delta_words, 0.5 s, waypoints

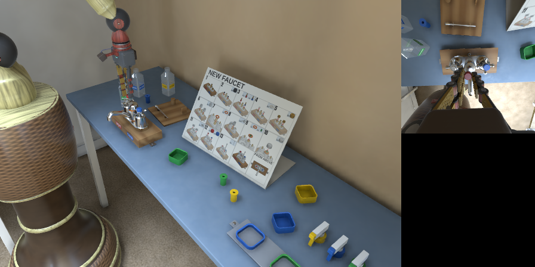R -283 626 1143, 0 100 -1, 62 -1 -79, 18. Base. Camera 809, 0 59 81, 100 0 0

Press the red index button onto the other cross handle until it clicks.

R left 20 down 27 away 41 tipaway 1 close 9
